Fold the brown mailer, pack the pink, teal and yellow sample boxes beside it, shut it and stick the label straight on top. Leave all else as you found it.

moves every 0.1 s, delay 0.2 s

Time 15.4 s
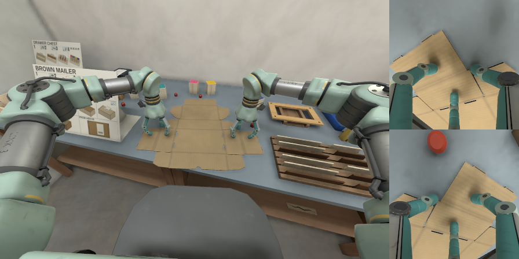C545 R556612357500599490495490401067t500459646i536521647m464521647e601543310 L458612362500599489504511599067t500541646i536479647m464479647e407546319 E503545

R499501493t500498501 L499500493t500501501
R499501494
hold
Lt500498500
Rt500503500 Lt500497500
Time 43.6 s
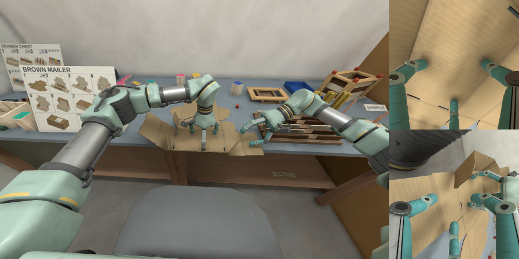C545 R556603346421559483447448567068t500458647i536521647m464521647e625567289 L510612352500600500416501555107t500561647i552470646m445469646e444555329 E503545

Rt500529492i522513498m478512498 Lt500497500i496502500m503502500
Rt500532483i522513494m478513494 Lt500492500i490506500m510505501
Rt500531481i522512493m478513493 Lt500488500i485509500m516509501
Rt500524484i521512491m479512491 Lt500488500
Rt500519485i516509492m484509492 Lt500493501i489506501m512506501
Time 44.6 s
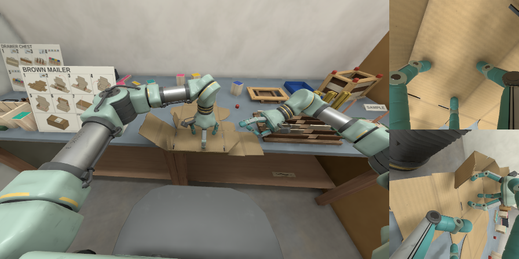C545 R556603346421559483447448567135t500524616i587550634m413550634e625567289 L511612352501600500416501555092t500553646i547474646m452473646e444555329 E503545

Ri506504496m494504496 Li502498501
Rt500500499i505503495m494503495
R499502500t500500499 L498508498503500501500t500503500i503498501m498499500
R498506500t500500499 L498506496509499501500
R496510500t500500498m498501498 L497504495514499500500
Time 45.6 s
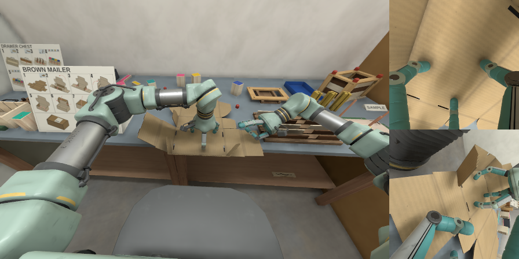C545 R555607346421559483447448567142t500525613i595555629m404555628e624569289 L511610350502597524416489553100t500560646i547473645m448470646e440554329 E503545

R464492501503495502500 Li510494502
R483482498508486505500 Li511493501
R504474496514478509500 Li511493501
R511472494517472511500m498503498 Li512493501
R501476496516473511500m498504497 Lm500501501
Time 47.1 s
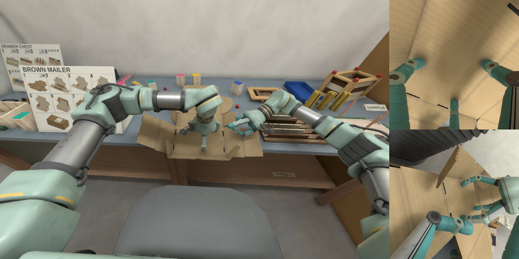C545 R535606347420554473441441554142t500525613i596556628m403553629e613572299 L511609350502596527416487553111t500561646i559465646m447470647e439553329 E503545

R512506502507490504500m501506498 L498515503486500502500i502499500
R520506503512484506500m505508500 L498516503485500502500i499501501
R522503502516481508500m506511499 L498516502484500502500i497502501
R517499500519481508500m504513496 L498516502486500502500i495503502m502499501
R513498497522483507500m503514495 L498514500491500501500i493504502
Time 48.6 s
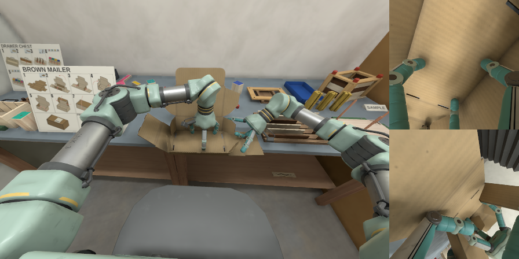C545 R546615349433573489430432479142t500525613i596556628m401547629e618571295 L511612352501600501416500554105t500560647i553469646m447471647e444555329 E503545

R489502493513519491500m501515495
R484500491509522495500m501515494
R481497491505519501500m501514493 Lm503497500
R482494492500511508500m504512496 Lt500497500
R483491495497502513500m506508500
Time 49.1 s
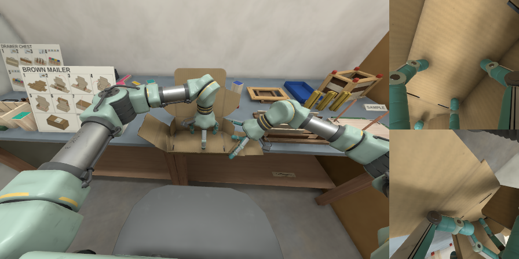C545 R543617348442580515419442493142t500525613i597556628m403558627e625572287 L510612352501600500416501554102t500560647i550471647m448471647e443555329 E503545

R484490496495498515500i501504497m504502501 Li491502501
R484490497495497516500i501507496m502497502 Li492500501
R484490496495497516500i502509495m500494502 Li493500502
R484490496495497516500i501509494m498495500 Li494499502m500498501
R484490496494497516500i501508495m497500498 Lt500499501i494498502m499498501
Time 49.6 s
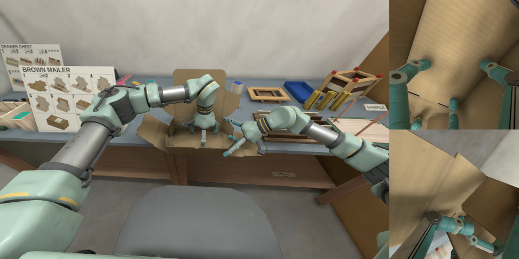C545 R537614346427567511433426500142t500525613i598557626m406552631e625577285 L510612351501600499416501554099t500559646i549474646m450470647e443555329 E503545

R488492497495497513500i502504497m497509495 Li495497502
R495495498 Li496496501
R500497498i499491505m503511498 Lm498498500
Ri500486506m508511501 Lt500501500i497495501
R500498499502498500500i501484505m508511501 Li498494501
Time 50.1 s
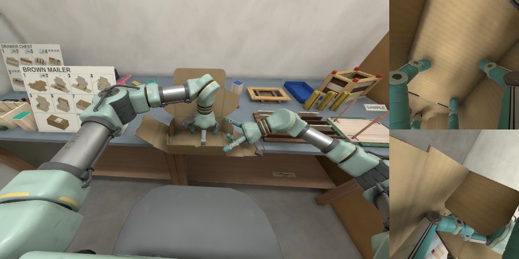C545 R535612345416554505446416506142t500525613i598558626m401553627e624582284 L510612352501600500416501554099t500558647i549474647m450469647e443555329 E503545

Ri500486504m510511501 Lm497499500
R498498499i499495502m510509501 Lt500502499i499493501
Ri497508499m508506501 Li500493501
Ri492512503m504501502 Lt500503499i500492501
Ri482503512m504493506 Lt500502500i501491501m496499500
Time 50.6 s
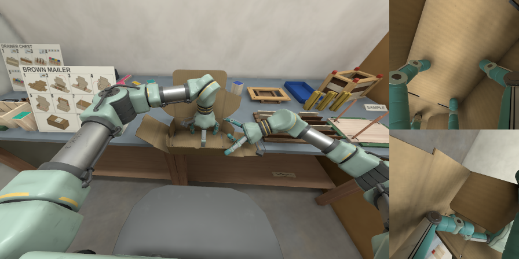C545 R535612345416553505447416506142t500525613i598546630m410559630e624582284 L510612352501600500416501555100t500559646i549473646m450469646e443555329 E503545

Ri477500513
Ri476498513m506496505 Li502490501m495500501
Ri484501507
Ri492502503m507500505 Lt500500501i503489501m494500501
Ri497502501m507499505
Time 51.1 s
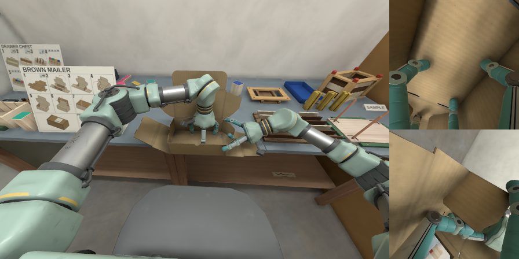C545 R535611345415553504447415503133t500525613i579552640m410553633e624582284 L510612352501600499417501555101t500560646i549473647m450469647e443555329 E503545

Ri497501501m508498505 Li504488500
Li505488500m494500500
Li505487500
Li505488500
Lm497501500
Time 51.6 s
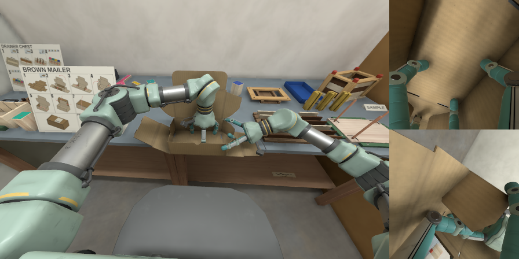C545 R535611345415553505447415503133t500525613i580552639m411552634e624582284 L510612352501600500416501555105t500560647i551469647m446469647e443555329 E503545

Li503493500m498501500
Lt500499500
Li501497501
R497505498 Li500498500m499501500
R497511498 Li500499500
R497512498 L498504498i499500500
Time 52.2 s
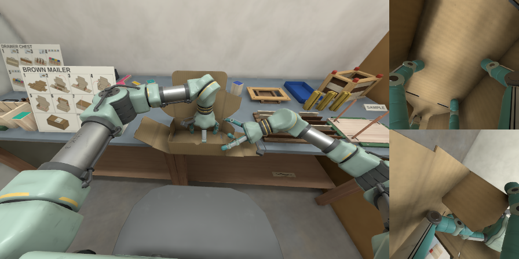C545 R535612345415553505447415503133t500525613i580553639m411553633e624582284 L510612352500600500416501555109t500561647i554464646m446470646e443555329 E503545

R497510498 L498493498t500498500i499501501
Rt500498507i494498503m506496505 L492474497501500500500i499502501m500501500
Rt500495510i493498504m506495505 L485453495504499498500i500504501m501500501
Rt500493512 L477438491505500496500i499505500m502500500
Rt500490513m505495505 L472436486506500496500t500501500m502500500e465469494
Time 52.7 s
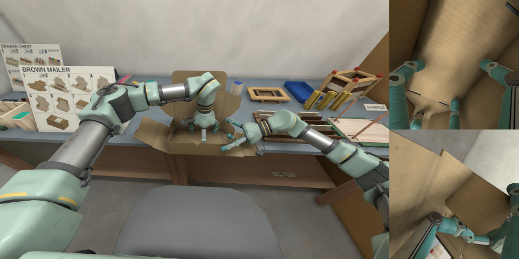C545 R535613345416554505446416503135t500525617i580556638m411553633e624582283 L508603351501600502416500554106t500559647i553467647m446470647e441550329 E503545

Rt500489513 L467441480505500496500m502500500e460471491
Rt500490510i493497504 L463447475506500496500
L453464477505500493500
L443483485504500489500
L434499494502500486500
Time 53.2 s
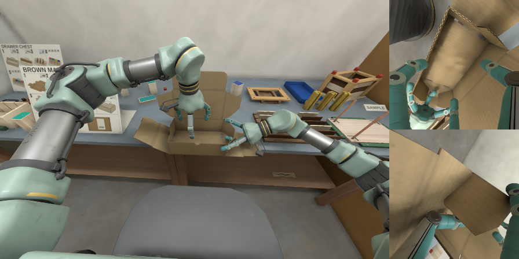C545 R535613345416554505446416502130t500520627i579554639m410551633e624582284 L495582343508599511416501555104t500560647i552470647m448470647e423538325 E503545

L431506498502500484500
L431507499502501484500
L432507499502501484500
L432506499503501485500
L433506499503500484500
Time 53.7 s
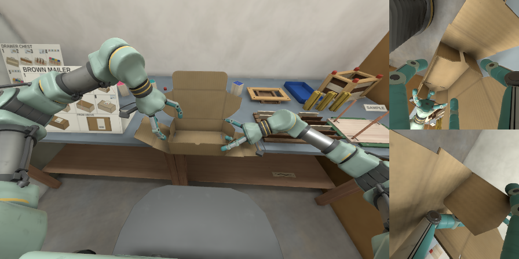C545 R535612345416554505446416502130t500519627i579554639m410551633e624582284 L465584342532594514419519556104t500560647i552470647m448470647e389550308 E503545

L433506499503500484500
L434507500502500484500
L435510500502501483500
L436515501502502481500
L442527503501504477500
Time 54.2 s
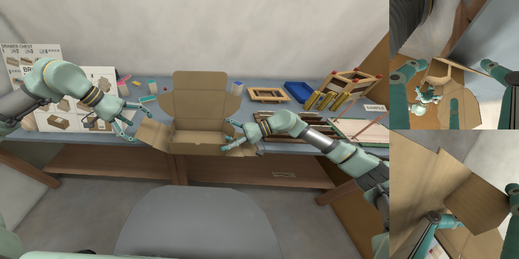C545 R535612345416554505446416502130t500519627i579554639m410551633e624582284 L437587342554582517427536557104t500560647i552470647m448470647e366559281 E503545

L448540505500506473500
L463537506500505477500
L479524504500503486500
hold
hold
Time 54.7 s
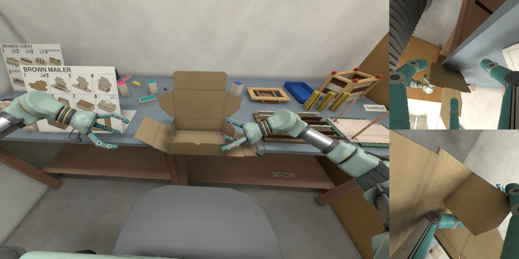C545 R536612345416554505446416502130t500519627i579554639m410551633e625582284 L421599344577562513444556561104t500560647i552470647m448470647e361564267 E503545

hold
hold
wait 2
L501498499
hold
hold
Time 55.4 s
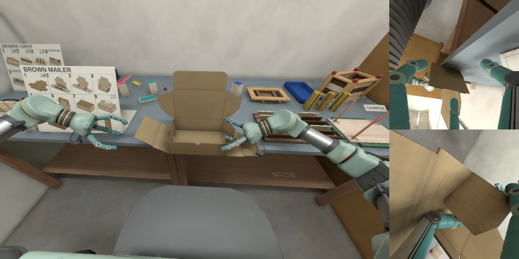C545 R535612345416554505446416502130t500519627i579554639m410551633e624582284 L421599344577562513444556561104t500560647i552470647m448470647e361564267 E503545

hold
L508511501501501500500t500499500i499501500m501501500
L517521502503502500500t500491500i492505500m509505500
L528524501503503500500t500489500i490506500m510506500
L534517500504503500500t500494500i496502500m504502500
L538505498503503500500t500494500i489506499m511506499
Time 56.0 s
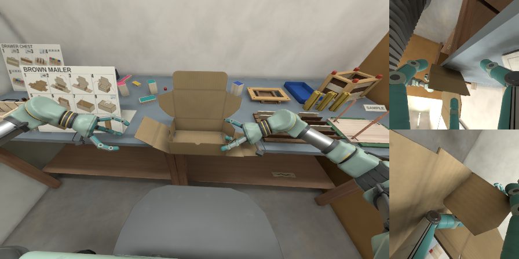C545 R535612345416554505446416502130t500519627i579554639m410551633e624582284 L424603344577562513445555563095t500555647i548472647m452473647e362567269 E503545

L538495496504502501500t500504500i497502500m503501500
L536484496503502501500t500501500
L533476496504502501500t500498500m498499500
L532472497503503500500
L533473497503503500500
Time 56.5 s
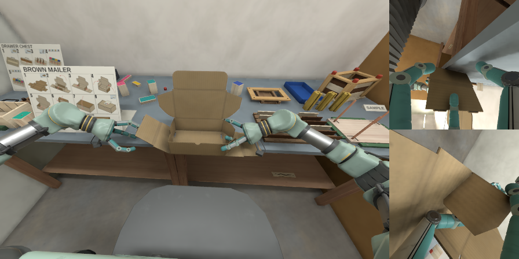C545 R535612345416554505446416502130t500519627i579554639m410551633e624582284 L441602343577562513447551568081t500551647i541476647m459477647e364569273 E503545

L535477497503503500500
L538482497504503500500
L540485497504503500500
L540488497505504501500m499499500e513500524
L536493501512508504500
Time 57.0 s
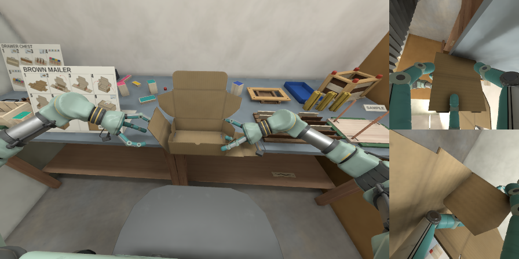C545 R535612345416554505446416502130t500519627i579554639m410551633e624582284 L456593342578562513450547573079t500548647i541476647m459477646e367569280 E503545

L532498506521513507500
L529501509527515511500
L526502510529514515500m499498501
L523504508528509521500
L520505506526504525500
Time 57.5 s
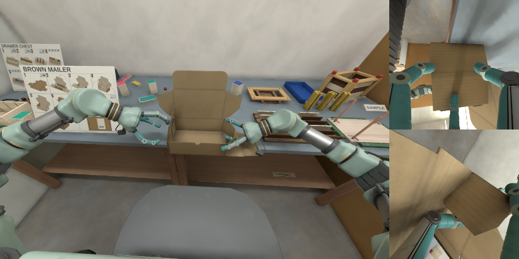C545 R535612345416554505446416502130t500519627i579554639m410551633e624582284 L469592344573566518460519590079t500548647i541476647m459477646e373568290 E503545

L516507503522496529500
L514508500518490530500
L512511496513486530500
L512513492509484529500
L511516492506482529500
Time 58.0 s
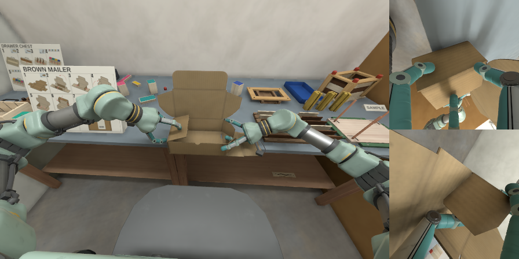C545 R535612345416554505446416502130t500519627i579554639m410551633e624582284 L475595346546579540460478589080t500548647i541476647m458475647e384560304 E503545

L508518496504482527500m500499500
L500517503504487520500m501499500
L491514508
L489509508m502499500
L492505505501499501500m503500500
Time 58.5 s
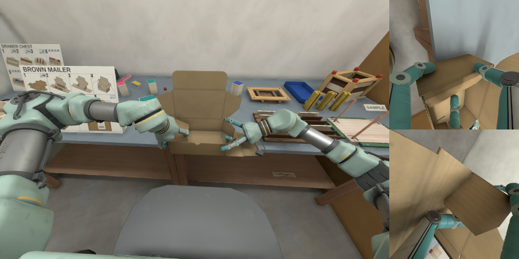C545 R535612345416554505446416502130t500519627i579554639m410551633e624582284 L477602345505584553454454576081t500548647i541476647m456475647e404550319 E503545

hold
Lm504503500
Lm504504500
L499500501t500496500i496502500m500502500
L499501504t500488500i489506500m499502500
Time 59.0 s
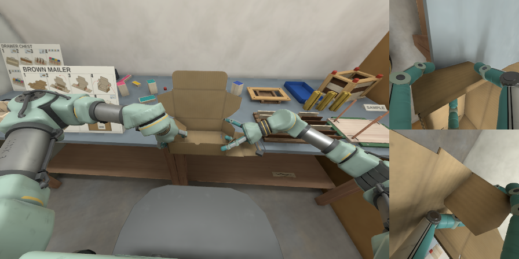C545 R535612345416554505446416502130t500519627i579554639m410551633e624582284 L475604347503584555454453575081t500548647i541476647m457473647e403551318 E503545

L499503509501500500500t500488500
L500504512502500500500t500488500i489506500m499501500e500503501
L500505513503500500500t500497500i499501500m501502500e500500500
Re498502501 L500504513503499500500t500497499i495503498m509506500e502497501
L500505513503499500500e501498501
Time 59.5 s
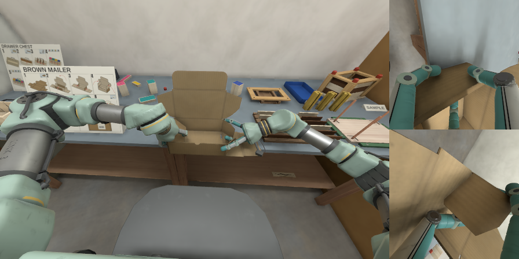C545 R535613345416554505446416502130t500519627i579554639m410551633e624582284 L475606351503582556454451574065t500534647i530483647m455473647e404552318 E503545

Rm506497505 L500503514t500494498i493504498m511507499e501499501
Rm505496505 L500505514502500500500t500495499e502503501
L500505513503500500500t500495499i495503499m507505499e501505501
Rm505495505 L500505513t500496500i496502500m506504500
L500505513503500500500t500497500i496502500m505504500
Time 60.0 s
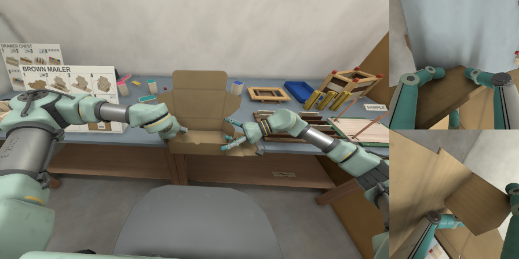C545 R535612345416554505446416502130t500519627i579554639m409550634e624582284 L476607356503581559454449573048t500528645i523487645m464479646e404551319 E503545

Rm505495504 L500504512t500496500i496502500m505504500
L500503509502500500500t500495500i494503499m507505499
L500501505t500494499i493504498m508505498
Lt500494498i492504497m509506498
R499509498 Lt500493498i491504497m509506498
